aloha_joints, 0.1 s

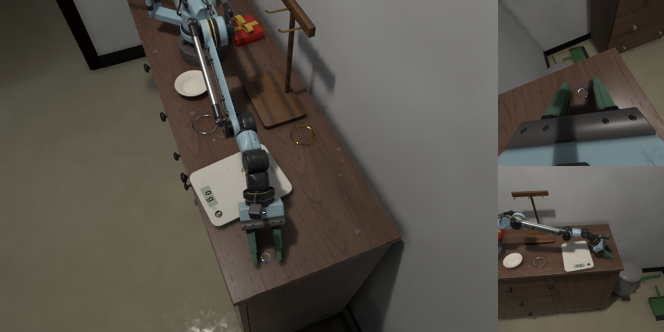R joints -41 80 109 -9 45 -167, 572 462 23, 61 38 -70, 53 -85 0, 44. Camera 855 573 853, -49 -25 -84, -41 91 -3
[-0.712, 1.403, 1.898, -0.161, 0.782, -2.916, 0.46]

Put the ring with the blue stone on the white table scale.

[-0.712, 1.414, 1.903, -0.161, 0.782, -2.916, 0.46]
